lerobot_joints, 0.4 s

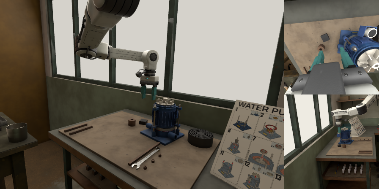R joints -93 72 98 102 -70 -86 -34, 663 259 186, 0 0 -100, 39 -92 0, 55. Torso joints 567. Base. Camera 114 -444 378, 57 80 -20, 82 -58 4
{"j1.pos": -93.2, "j2.pos": 71.5, "j3.pos": 98.4, "j4.pos": 102.3, "j5.pos": -70.4, "j6.pos": -86.2, "j7.pos": -34.0, "grip.pos": 58, "t1.pos": 567.5, "forward.pos": 0.0, "left.pos": 0.0, "turn_left.pos": 0.0}

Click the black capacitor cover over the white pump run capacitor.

{"j1.pos": -94.1, "j2.pos": 65.1, "j3.pos": 102.4, "j4.pos": 90.8, "j5.pos": -64.3, "j6.pos": -78.9, "j7.pos": -35.2, "grip.pos": 58, "t1.pos": 566.5, "forward.pos": -0.1, "left.pos": 0.0, "turn_left.pos": 0.0}
